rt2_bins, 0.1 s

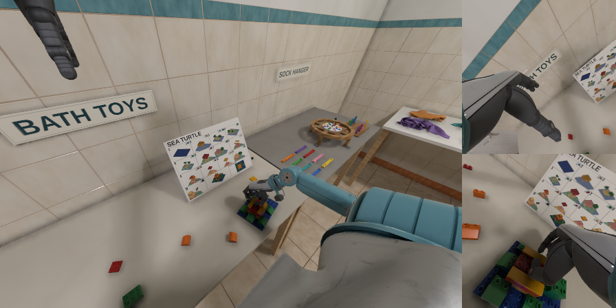R 362 -385 46, -5 23 -97, 97 23 0, 7, tips 17 31 107, 18 62 107, 6 44 64. L 472 -32 598, 0 0 -100, -100 0 0, 96, tips 15 12 123, 21 -106 124, 4 -106 125. Base. Camera 110 -55 634, 61 -50 -62, -63 -77 0

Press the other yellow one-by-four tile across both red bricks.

0 128 128 128 128 128 128 230 128 128 128 128 128 128 128 128 128 128 128 128 128 128 128 0 128 128 128 128 128 128 128 128 128 128 128 128
